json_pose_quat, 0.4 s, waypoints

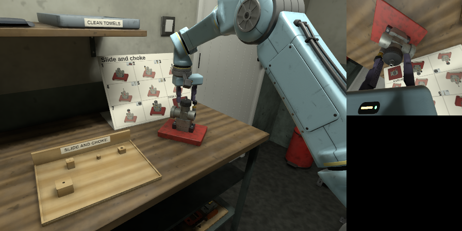R 665 -142 153, 0 -1 -100, 30 95 -1, 48. Base. Camera 126 350 420, 69 -59 -42, -63 -77 6
{"arm": {"position": [0.665, -0.142, 0.153], "rotation": [0.002, 0.151, 0.989, -0.006], "gripper": 0.048}, "base": [0.000, 0.000, 0.000]}

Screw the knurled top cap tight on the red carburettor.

{"arm": {"position": [0.645, -0.146, 0.153], "rotation": [-0.001, -0.296, 0.955, -0.004]}}
